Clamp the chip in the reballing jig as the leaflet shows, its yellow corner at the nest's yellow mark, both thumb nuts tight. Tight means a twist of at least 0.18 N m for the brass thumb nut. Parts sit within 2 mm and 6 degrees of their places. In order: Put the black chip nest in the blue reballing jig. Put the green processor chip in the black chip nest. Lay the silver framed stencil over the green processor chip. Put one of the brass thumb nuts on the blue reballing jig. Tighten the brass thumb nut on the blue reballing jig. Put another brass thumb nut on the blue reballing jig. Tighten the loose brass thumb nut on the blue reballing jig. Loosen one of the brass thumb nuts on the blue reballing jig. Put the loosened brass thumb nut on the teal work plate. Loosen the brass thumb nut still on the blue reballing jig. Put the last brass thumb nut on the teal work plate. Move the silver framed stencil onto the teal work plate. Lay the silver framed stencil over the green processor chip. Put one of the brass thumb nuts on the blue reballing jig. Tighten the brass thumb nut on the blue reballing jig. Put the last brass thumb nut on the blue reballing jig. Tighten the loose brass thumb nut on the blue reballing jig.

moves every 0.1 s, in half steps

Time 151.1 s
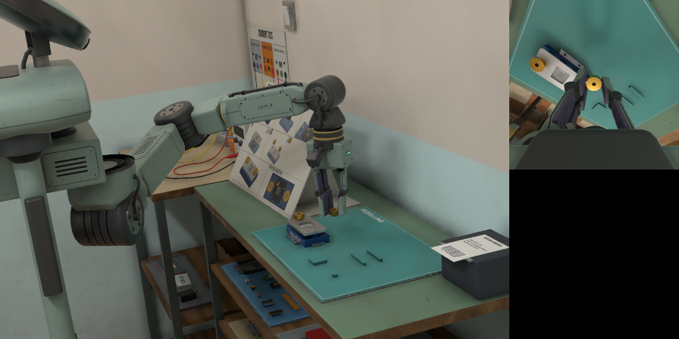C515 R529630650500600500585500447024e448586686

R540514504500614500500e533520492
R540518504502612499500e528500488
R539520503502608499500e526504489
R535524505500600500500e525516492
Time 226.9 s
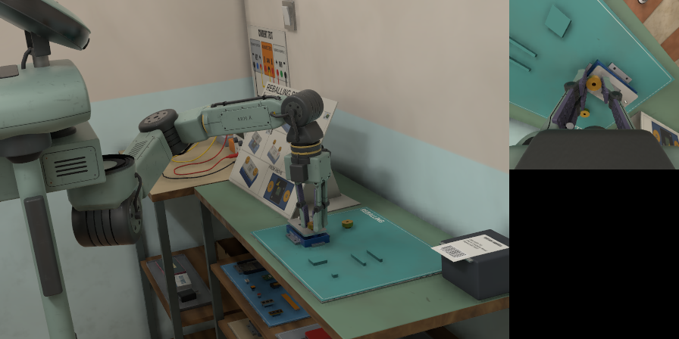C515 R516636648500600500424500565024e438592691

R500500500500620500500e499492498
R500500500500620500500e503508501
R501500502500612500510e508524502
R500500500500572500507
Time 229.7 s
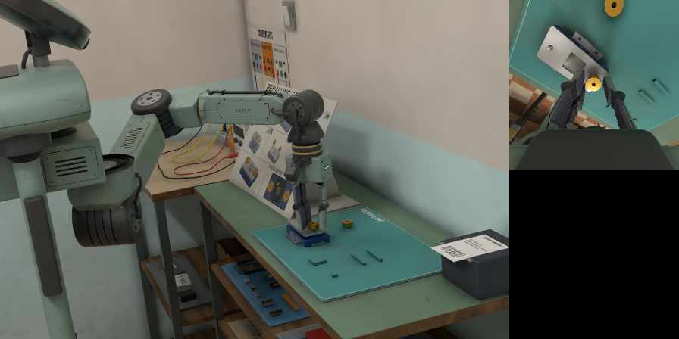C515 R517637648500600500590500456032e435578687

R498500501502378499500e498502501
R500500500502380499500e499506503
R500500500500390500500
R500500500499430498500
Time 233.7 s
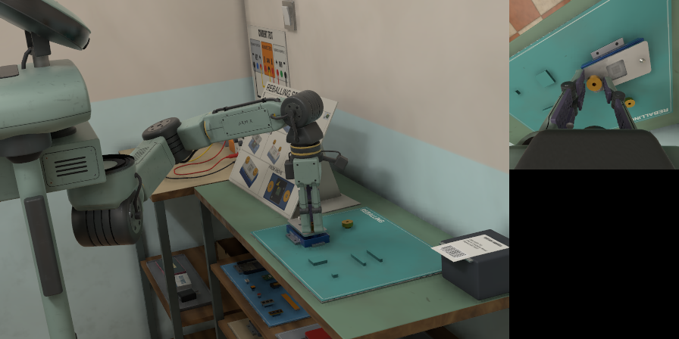C515 R516637648500600500512500599032e439596691

R500500500500450500500e488458495
R500500500500406500500e483436491
R497498499500384500500e483444491
R500500500499378498500
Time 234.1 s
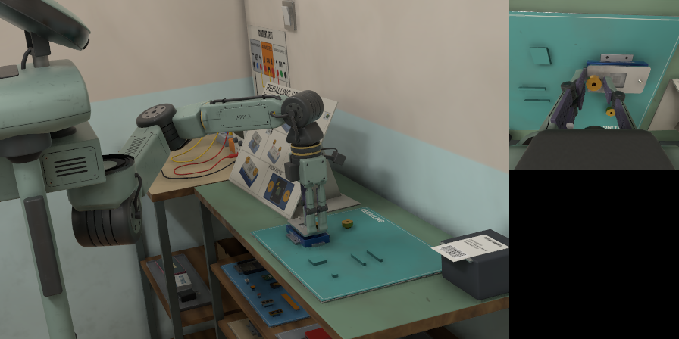C515 R516637648500600501467499594032e437586690

R502500499499378498500
R502500499500378500500
R500500500500378500500e495470491
R500500500500382500500
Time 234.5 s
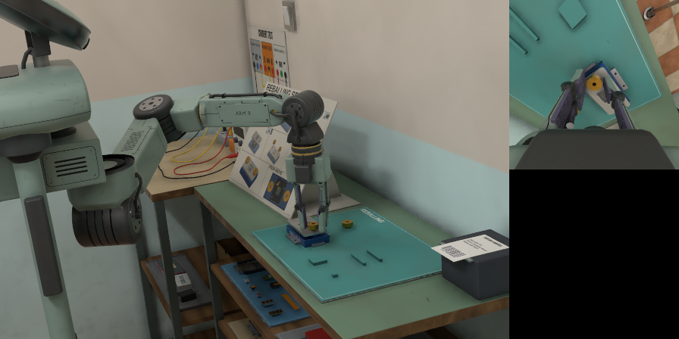C515 R517637648500600501406500533032e436581688

R499498498499378498500
R500500500499380498500e498502501
R500500500500378500500
R502500499500380500500e504508502
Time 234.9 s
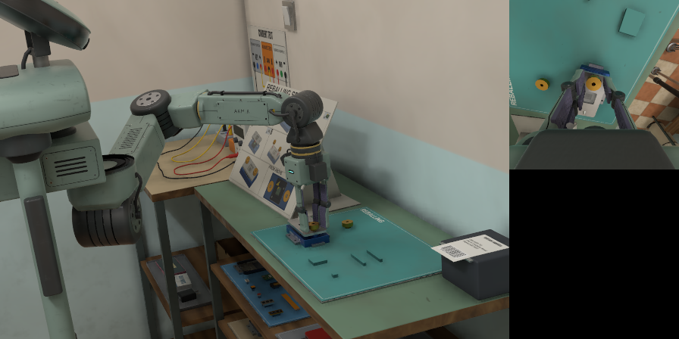C515 R516637648500600500422500437032e435578687

R502498499500382500500
R500500500499378498500e501506502
R501500502500380500500e499504503
R501500502500380500500
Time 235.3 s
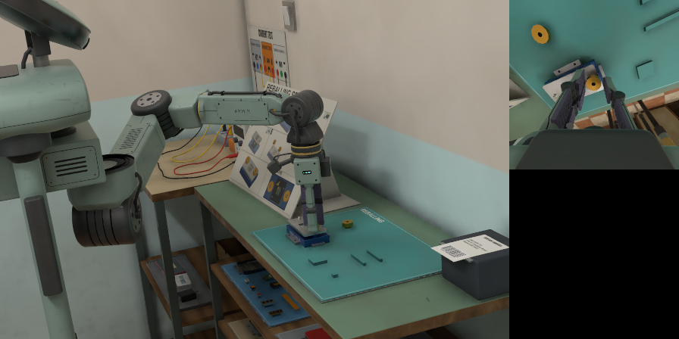C515 R517637648500600500499500400032e435579688

R501500502500378500500e500500500
R498500501500378500500
R500500500499378498500e501508502
R500500500500378500500
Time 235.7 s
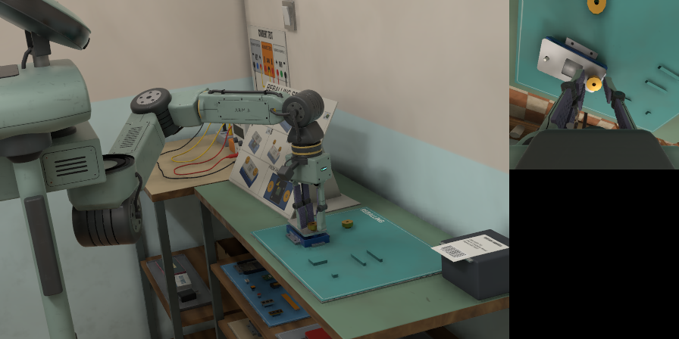C515 R517636648500600500578500437032e435578688

R500500500500378500500e501506502
R500500500500380500500
R500500500500380500500e499506503
R498500501500390500500e499506503
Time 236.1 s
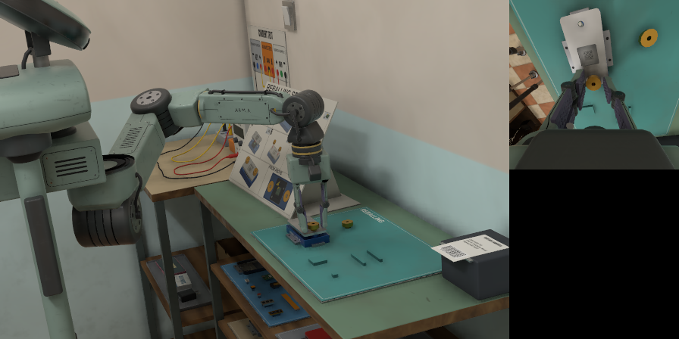C515 R517636648500600500598500521032e435578688

R500500500500428500500
R500500500500472500500
hold
hold
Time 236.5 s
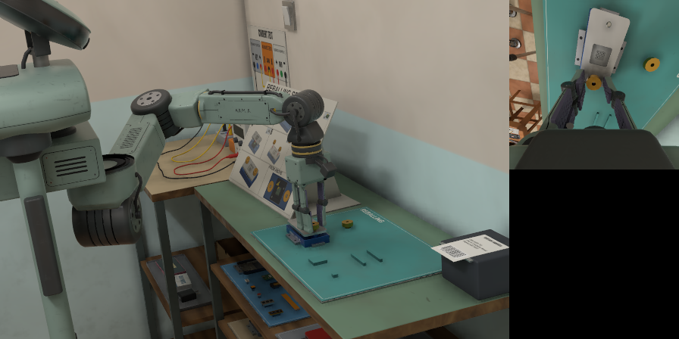C515 R517637648500600500586500552032e435578688

R500500500500502500489
hold
hold
hold
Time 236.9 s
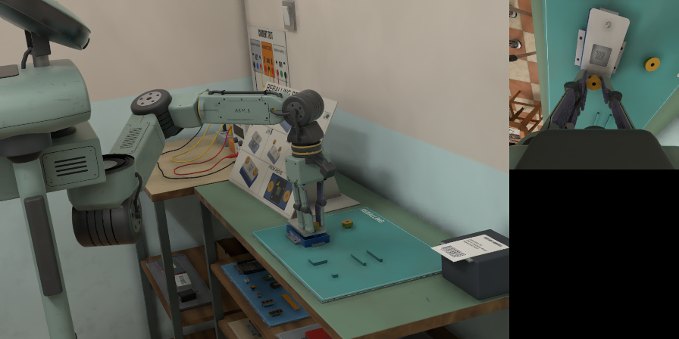C515 R517637648500600500586500551024e435579688

hold
hold
R500500500500508500500
R500500500500548500500
R500500500500594500500e505530509
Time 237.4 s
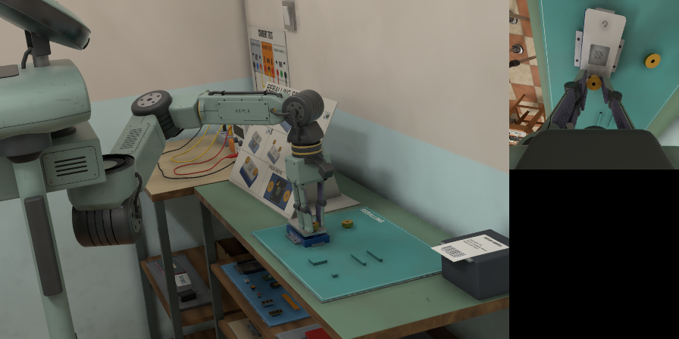C515 R517637648500600500592500539024e436580688

R500500500500618500500
R500500500500622500500e508538509
R500500500500622500500
R502500499500620500500e509534507
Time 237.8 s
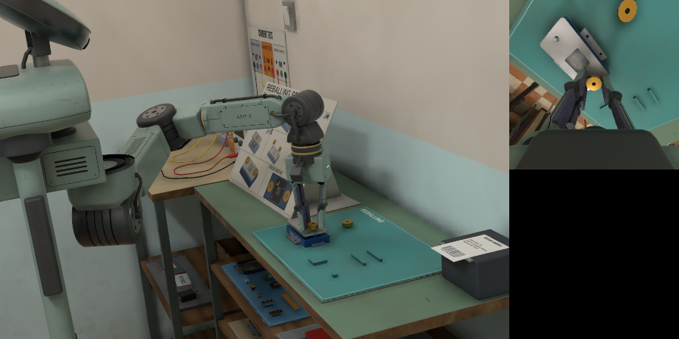C515 R517637648500600500588500452024e437588690

R502500499500618500500e509528504
R500500500500620500500e502500499
R500500500500622500500e497494499
R500500500500622500500e503508501
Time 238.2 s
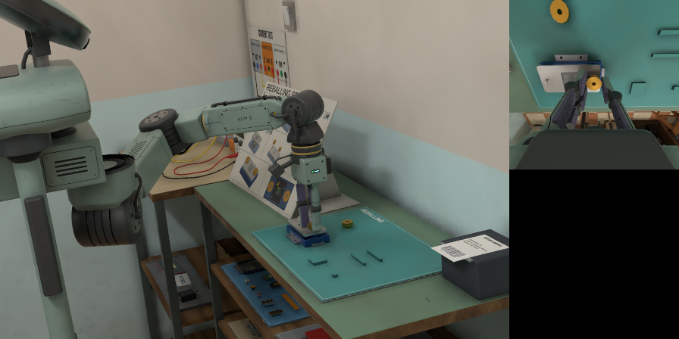C515 R517637648500600500518500402024e438591690

R500500500500620500500e499492498
R500500500500620500500e499492498
R500500500500622500500e503508501
R499500498500620500500e500500500
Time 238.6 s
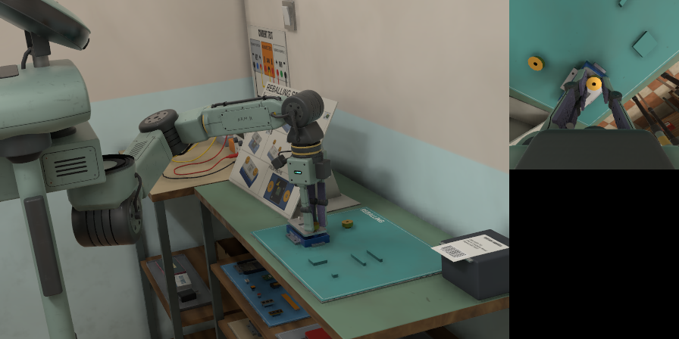C515 R517637648500600500435500424024e438591690

R499500498500622500500e500500500
R500500500500620500500e505514501
R500500500500624500500e497494499
R500500500500620500500e497494499
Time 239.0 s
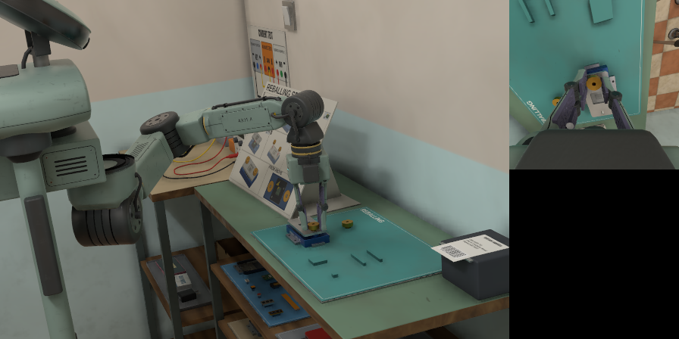C515 R516637648500600500400500504024e438591690

R500500500500620500500e501510502
R500500500500622500500e496494500
R500500500500620500500e497494499
R500500500500620500500e501508502
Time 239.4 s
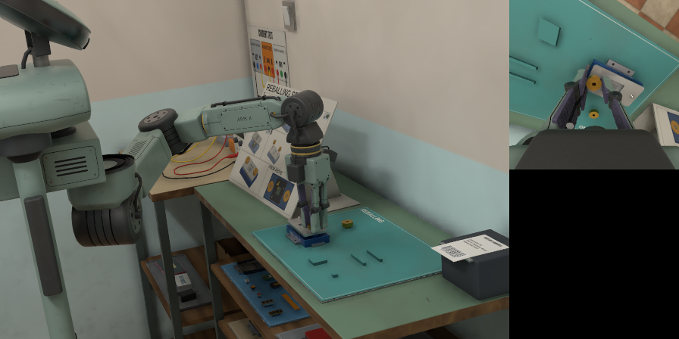C515 R516637648500600500440500580024e438591690

R500500500500622500500e500500500
R500500500500612500510e500500500
R500500500500572500508
hold
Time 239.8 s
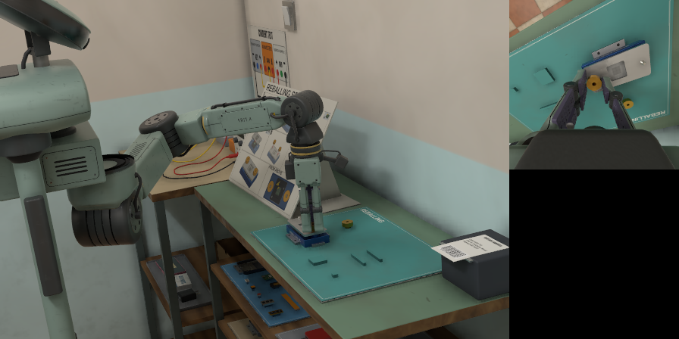C515 R516637648500600500511500599028e438592691

R500500500500504500500
R500500500500492500500
R500500500500450500500e496484498
R500500500500404500500
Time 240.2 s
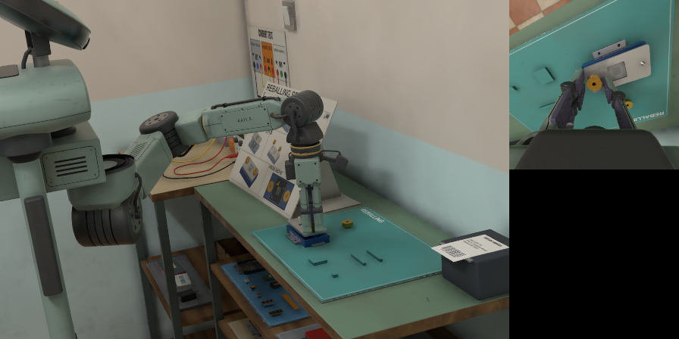C515 R516637648500600500498500600032e438591690

R500500500500384500500e491464493
R500500500500378500500
R500500500500380500500e490462492
R500500500500378500500
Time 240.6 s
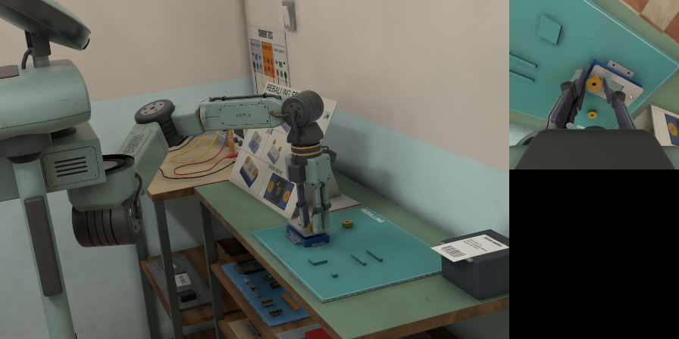C515 R516637648500600500421500562032e436583689

R500500500500380500500e491460489
R500500500499380498500e494478494
R500498500499378498500e497496499
R500500500500382500500e501506502
